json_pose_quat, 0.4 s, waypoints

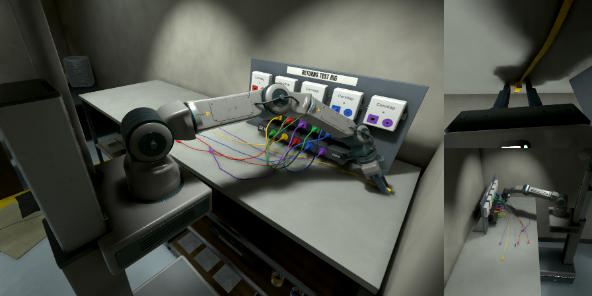R 719 -452 16, 15 -62 -77, 97 25 -1, 33. Base. Camera -162 -503 551, 60 62 -51, 72 -69 2
{"arm": {"position": [0.719, -0.452, 0.016], "rotation": [0.269, 0.576, 0.743, -0.212], "gripper": 0.033}, "base": [0.000, 0.000, 0.000]}

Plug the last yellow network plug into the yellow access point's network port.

{"arm": {"position": [0.719, -0.452, 0.013], "rotation": [0.270, 0.579, 0.739, -0.213], "gripper": 0.000}}
